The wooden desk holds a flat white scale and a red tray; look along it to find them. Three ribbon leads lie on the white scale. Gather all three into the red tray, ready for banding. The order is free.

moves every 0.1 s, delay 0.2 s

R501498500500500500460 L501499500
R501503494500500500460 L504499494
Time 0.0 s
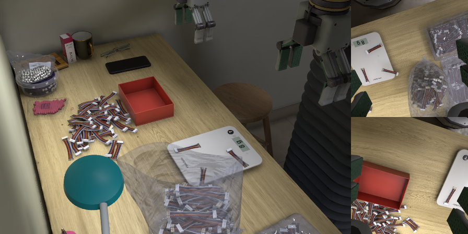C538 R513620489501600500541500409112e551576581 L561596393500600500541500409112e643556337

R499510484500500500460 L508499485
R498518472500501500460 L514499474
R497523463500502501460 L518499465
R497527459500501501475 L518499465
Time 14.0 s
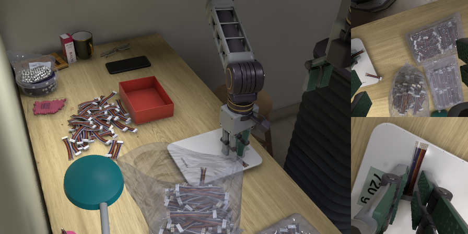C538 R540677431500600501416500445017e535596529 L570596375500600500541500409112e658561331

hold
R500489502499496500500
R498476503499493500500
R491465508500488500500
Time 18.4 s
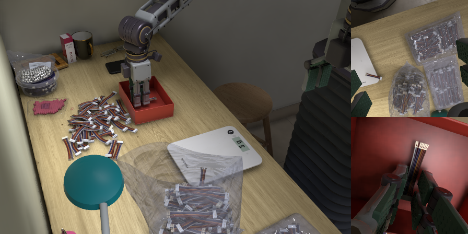C538 R473679490501600500539500408017e540595561 L569596375500600500541500409112e658561331

hold
hold
R501500501
hold
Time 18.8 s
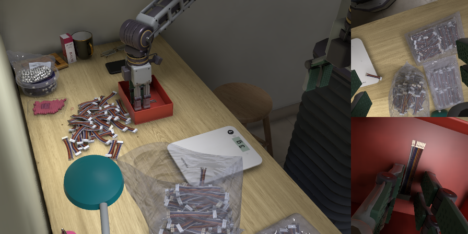C538 R473679489499600500539500408025e540595561 L570596375500600500541500409112e658561331

hold
R501487501500499499500
R502473500500496499511
R504459494499492500500
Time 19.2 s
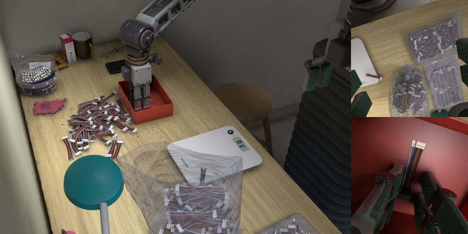C538 R473678490500600500539500408025e540595561 L570596375500600500541500409112e658561331

R510456486500489500500
R517465472500488500500
R524481460500487500500e492491479
R527493453500487500500e492496474
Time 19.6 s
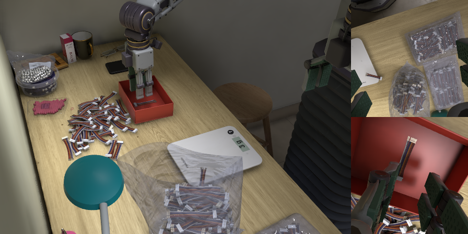C538 R476662484500600500552500414036e540590561 L570596375500600500541500409112e658561331

R527498451500487500500e491500469
R528501451500487500500
R528501453500487500500
R528500453500487500500
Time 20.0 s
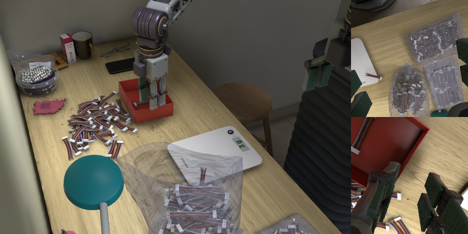C538 R487662463500600500567500426036e536589550 L569596375500600500541500409112e657561331

R528500452500487500500
R528501452500487500500
R528501452499487500500
R528501453499487500500
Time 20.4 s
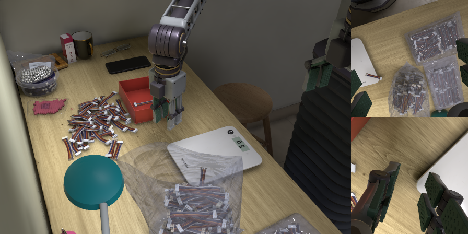C538 R498662442500600501580500440036e534590535 L570596375500600500541500409112e658561331

R528500454499487500500
R528500453500487500500
R527502454500488500500
R525510458499488500500
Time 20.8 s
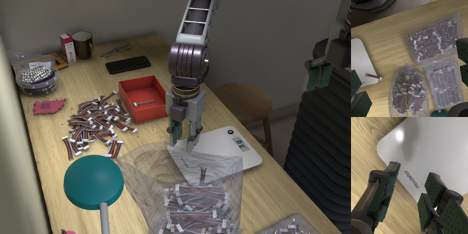C538 R509663422500600501590500457036e535591518 L570596375500600500541500409112e658561331

R522517465499489501500
R514521478499492501500
R506519490
R501512499499499500500
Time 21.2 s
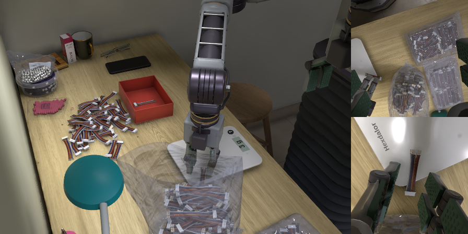C538 R518670406500600501596500471036e538595504 L570596375500600500541500409112e658561331

hold
hold
hold
hold
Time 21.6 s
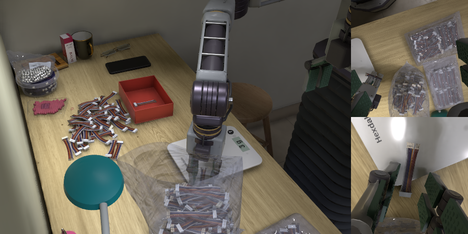C538 R518673406500600500596500472036e539597503 L570596375500600500541500409112e658561331

hold
R500498502
R499498503
hold
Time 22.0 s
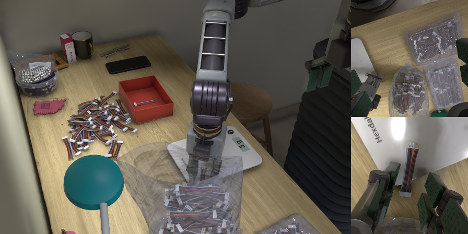C538 R518673406500600500596500472036e539597503 L570596375500600500541500409112e658561331

hold
hold
R501503499
R501507497
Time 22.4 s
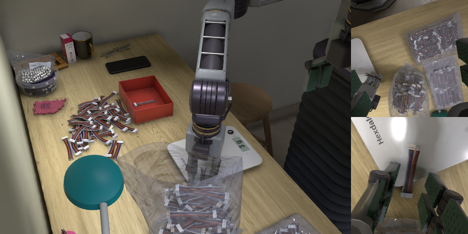C538 R518673406500600500596500472036e539597503 L570596375500600500541500409112e658561331

R501509498
R501507500
R501504502
hold
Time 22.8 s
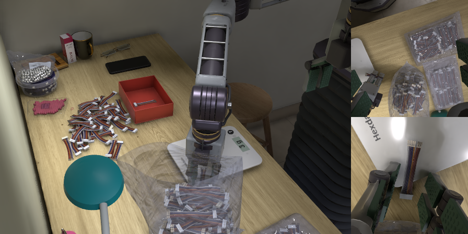C538 R518677405500600500596500472036e539598502 L570596375500600500541500409112e658561331

R501502502500500500490
R501502502500500500490
R501502502500500500490
R501502502500500500478
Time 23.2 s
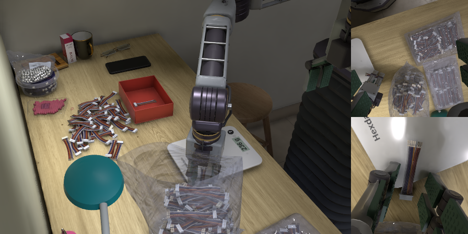C538 R518677405500600500596500472029e539598501 L570596375500600500541500409112e658561331

hold
hold
hold
hold
